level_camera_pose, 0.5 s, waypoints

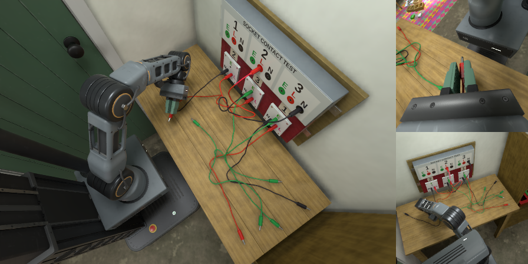R -152 673 354, -21 51 -83, -95 9 30, 12. Base. Camera 1541, -7 93 36, 100 7 0
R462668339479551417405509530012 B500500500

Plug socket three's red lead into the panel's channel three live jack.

R478648333534541415406520472000
